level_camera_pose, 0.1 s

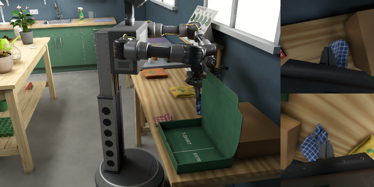R 356 718 1563, 11 99 8, -75 3 66, 2. L 527 720 1624, 40 89 -21, -33 -8 -94, 2. Base. Camera 1658, -1 41 91, 100 2 0
R589680641511599508425503566002 L632680656540589479467492406002 B500500500

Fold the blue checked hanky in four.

R589675640510599507421504561000 L630675659540590482482488402000
